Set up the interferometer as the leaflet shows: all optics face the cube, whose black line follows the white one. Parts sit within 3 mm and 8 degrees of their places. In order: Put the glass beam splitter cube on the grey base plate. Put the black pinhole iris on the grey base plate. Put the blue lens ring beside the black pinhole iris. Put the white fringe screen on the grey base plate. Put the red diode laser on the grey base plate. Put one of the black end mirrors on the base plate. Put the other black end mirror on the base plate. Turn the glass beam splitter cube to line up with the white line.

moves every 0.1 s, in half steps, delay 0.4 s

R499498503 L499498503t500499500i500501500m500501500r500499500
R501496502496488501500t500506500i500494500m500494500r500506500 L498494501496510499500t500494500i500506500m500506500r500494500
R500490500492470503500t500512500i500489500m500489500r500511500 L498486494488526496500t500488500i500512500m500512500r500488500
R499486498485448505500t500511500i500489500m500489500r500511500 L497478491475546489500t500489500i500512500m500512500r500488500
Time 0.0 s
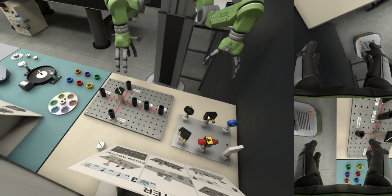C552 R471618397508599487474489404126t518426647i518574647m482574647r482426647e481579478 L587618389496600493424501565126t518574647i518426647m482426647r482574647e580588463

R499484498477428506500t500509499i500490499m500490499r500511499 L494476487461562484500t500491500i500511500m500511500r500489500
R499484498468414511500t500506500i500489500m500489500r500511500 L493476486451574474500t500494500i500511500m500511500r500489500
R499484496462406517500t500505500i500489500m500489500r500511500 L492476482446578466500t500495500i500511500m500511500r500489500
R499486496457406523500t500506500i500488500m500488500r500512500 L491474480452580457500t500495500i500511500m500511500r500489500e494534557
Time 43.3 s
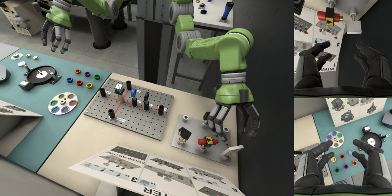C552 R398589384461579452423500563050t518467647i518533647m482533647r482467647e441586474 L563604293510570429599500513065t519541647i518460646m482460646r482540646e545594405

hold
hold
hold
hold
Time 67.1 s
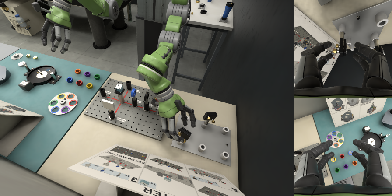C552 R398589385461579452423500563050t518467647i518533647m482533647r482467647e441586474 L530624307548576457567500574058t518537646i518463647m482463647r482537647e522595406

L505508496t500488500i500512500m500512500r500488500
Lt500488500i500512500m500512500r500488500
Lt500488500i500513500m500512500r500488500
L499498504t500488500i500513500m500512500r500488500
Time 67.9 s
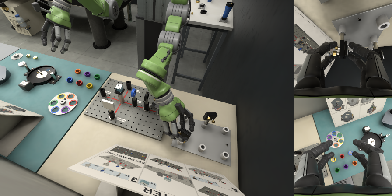C552 R398589384461579452423500563050t518467647i518533647m482533647r482467647e441586474 L531626306550577460562500579023t518519647i518480647m482479647r482521647e522594403

Lt500487494i500519491m500519492r500481492
Lt500490496i500514494m500514494r500486494
hold
hold
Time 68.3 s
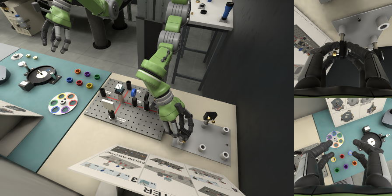C552 R398589384461579452423500563050t518467647i518533647m482533647r482467647e441586474 L530626306550577460562500578014t518515646i518485646m482484646r482516646e522594403

Li500515494r500486495
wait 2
L501494502
L501476502
L499452503
L498430507500502500500t499490496i500516494m500515494r500485494
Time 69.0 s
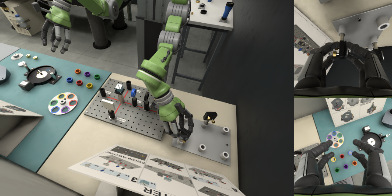C552 R398589384461579452423500563050t518467647i518533647m482533647r482467647e441586474 L530626306550577460562500578013t519514646i518485646m482485646r482516646e522594403

L494414513500508500500t499488495i500518493m500517493r500483493
L484408527500524500500t499486494i500520491m500519492r500480492
L474408541499540498500i500521490m500520491r500479491
L467422551499550498500
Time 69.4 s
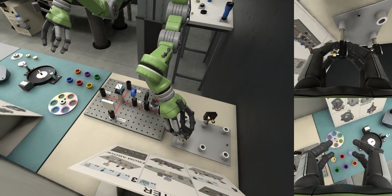C552 R398589384461579452423500563050t518467647i518533647m482533647r482467647e441586474 L530620306550577460562500578013t519514646i518485646m482485646r482516646e521593403

L463436557500558500500
L461452560500562500500
L461462558500564500500
L461470558502564499500
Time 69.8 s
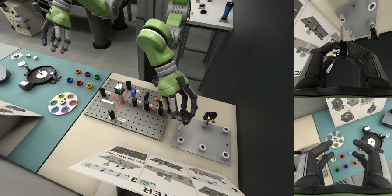C552 R398589384461579452423500563050t518467647i518533647m482533647r482467647e441586474 L526600312540576450578500563013t519514646i518485646m482485646r482515646e522590406

L461476558502564499500
L461480558500566500500
L459484559500566500500
L458488557500566500500
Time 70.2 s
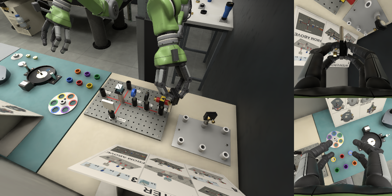C552 R398589385461579452423500563050t518467647i518533647m482533647r482467647e441586473 L516591324513576437598501521013t519514646i518485646m482485646r482515646e526593418

L458492557500566500500
L460496556500566500500
L459498554502566499500
L457502555502568499500
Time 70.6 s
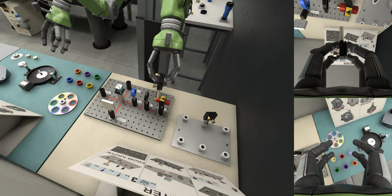C552 R398589385461579452423500563050t518467647i518533647m482533647r482467647e441586473 L507587336482576438596500473013t519514646i518485646m482485646r482515646e530594426

L457506555501568502500
Re500498500 L456510555501568502500e501498491
L455514553500566500500
L455518553500566500500
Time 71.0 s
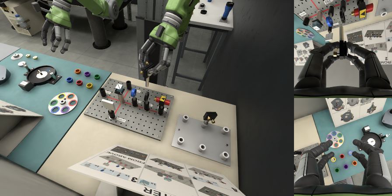C552 R398589385461579452423500563050t518467647i518533647m482533647r482467647e441586473 L497586348456577453572499430013t519514646i518485646m482485646r482515646e533594430

L455524553502566499500
L456532551503564501500
L457542548501562502500
L462556545500554500500t499485493i501520491m501520491r501480491
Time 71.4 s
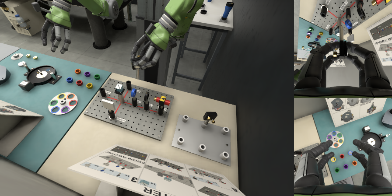C552 R398589384461579452423500563050t518467647i518533647m482533647r482467647e441586474 L487589360439577480530499405013t519514646i518485646m482485646r482515646e534593429

L468566536500544500500
L481560524498526501500
L495546510498510501500
L501526504
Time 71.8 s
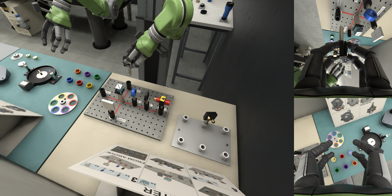C552 R398589384461579452423500563050t518467647i518533647m482533647r482467647e441586474 L477597371437577511483500402013t519514646i518485646m482485646r482515646e532589429

hold
hold
Li501521491m501519491r501480491
L501498502i501521491m501519491r501480491
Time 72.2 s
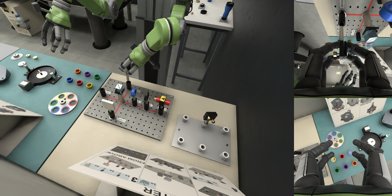C552 R398589384461579452423500563050t518467647i518533647m482533647r482467647e441586474 L473610376440577522466500406013t519514646i518485646m482485646r482515646e531592430

L501500504496498501500i501520491m501520491r501480491
L502502506494496502500i501521491m501520491r501480491
L502504506496498501500i501521491m501519491r501480491
L501508504i501521491m501519491r501480491
L501510502i501521491m501519491r501480491
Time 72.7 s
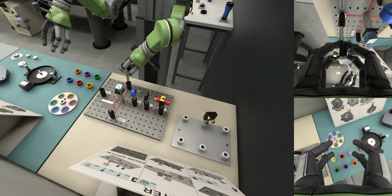C552 R398589384461579452423500563050t518467647i518533647m482533647r482467647e441586474 L473610375439577521467499406013t519514646i518485646m482485646r482515646e531593430

L501508502i501521491m501519491r501480491
L501508502i501521491m501519491r501480491
L501510504i501520491m501520491r501480491
L501510504i501520491m501520491r501480491
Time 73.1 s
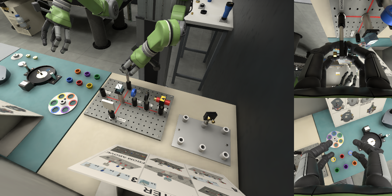C552 R398589385461579452423500563050t518467647i518533647m482533647r482467647e441586474 L473612376438577518468497405013t519514646i518485646m482485646r482515646e531595432

L501508502i502520491m502520491r502480491
L501508502i502521491m502520491r502480492
L501508502i502521491m502519491r502480492
L501510502i502520491m502519491r502480491
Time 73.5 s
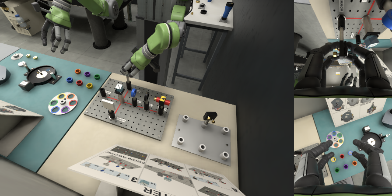C552 R398589384461579452423500563050t518467647i518533647m482533647r482467647e441586474 L474614376439577518468497405013t519514646i518485646m482485646r482515645e532596433

L501510502i502520491m502520491r502480491
L499508503i502520491m502520491r502480491
L499508504i502520491m502520491r502480491
L501508504i502520491m502520491r502480491
